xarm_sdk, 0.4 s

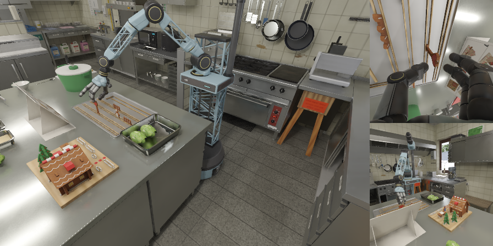R 743 -450 137, 36 -17 -92, 93 6 35, 36, tips 0 -19 176, 30 50 178, 0 40 178, -30 115 164. Base. Camera 1345 827 794, -66 -49 -57, -62 79 3
arm.set_servo_cartesian([742.5, -449.9, 136.7, 158.9, 10.3, 89.7])
arm.set_gripper_position(200)
arm.move_thumb(0.0, -18.8, 176.0)
arm.move_index(30.3, 50.2, 178.1)
arm.move_middle(0.0, 40.3, 177.8)
arm.move_ring(-30.3, 115.1, 164.3)
base.move(0.0, 0.0, 0.0)

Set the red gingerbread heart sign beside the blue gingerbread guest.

arm.set_servo_cartesian([742.4, -450.1, 136.8, 159.0, 10.3, 89.8])
arm.set_gripper_position(150)
arm.move_thumb(0.0, -1.1, 168.7)
arm.move_index(30.3, 48.2, 178.1)
arm.move_middle(0.0, 48.3, 177.8)
arm.move_ring(-30.3, 106.1, 170.3)
